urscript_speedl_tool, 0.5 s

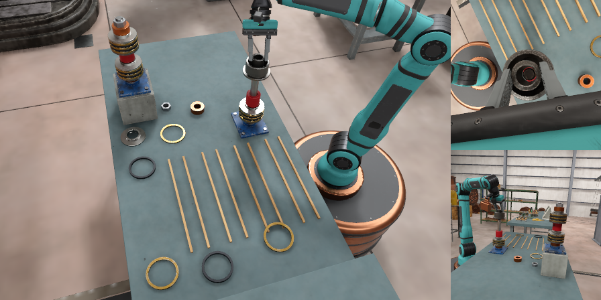R 143 772 1016, 2 87 -50, -100 0 -5, 42. Camera 1111, 3 79 62, 100 -4 0

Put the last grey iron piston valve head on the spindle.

speedl(in_tool([-0.073, 0.000, 0.127, 0.00, 0.00, 0.00]), a=5)
rq_move(193)
